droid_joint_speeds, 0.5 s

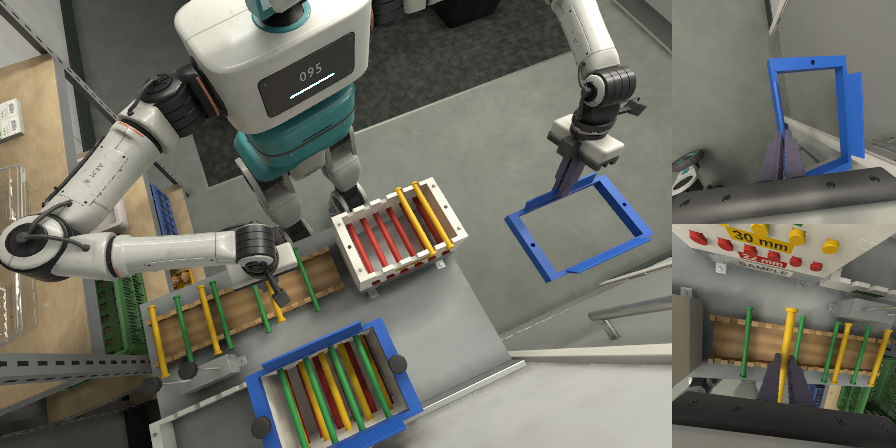R joints 102 62 -112 126 -93 86 -105, 349 -286 133, -4 -14 -99, -19 -97 14, 12. L joints 114 62 -123 89 -83 59 -78, 567 398 178, 33 -7 -94, 92 -19 34, 5. Torso joints 380. Base. Camera 589 -220 912, -33 18 -93, 56 82 -4

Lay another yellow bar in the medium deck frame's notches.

[0.09, -0.65, 0.27, -0.35, 0.44, 0.06, 0.26, 1.00, 0.00, 0.00, 0.00, 0.00, 0.00, 0.00, 0.00, 1.00, 0.002, 0.000, 0.000, 0.000]
